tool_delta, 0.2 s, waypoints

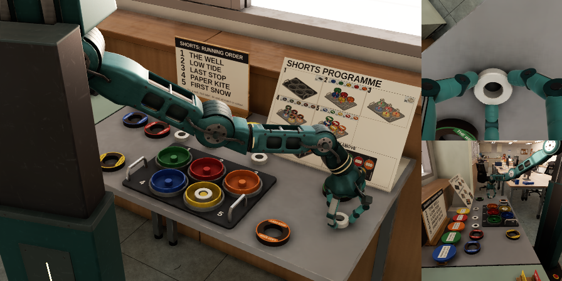R 316 934 1105, 0 100 0, -99 0 15, 44, tips 0 -28 152, 27 16 152, -27 16 152. Base. Camera 954, -1 53 85, 100 2 0

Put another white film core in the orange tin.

R496508460500500500486t500511496i486492494m514491494 B500500501
